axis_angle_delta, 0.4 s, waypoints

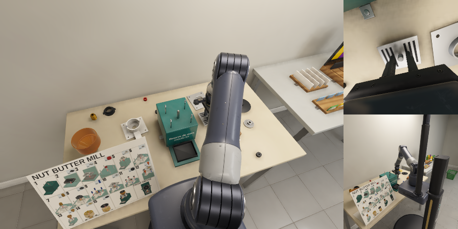R 533 -257 27, 0 -1 -100, 100 4 0, 29. Base. Head -17 53. Camera 13 130 850, 58 -18 -80, -30 -96 0

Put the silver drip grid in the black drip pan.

position: 0.0 0.0 -0.1; rotation: 0.22 0.89 0.39 0.3; gripper: 1.1
base: 0.0 0.0 0.0
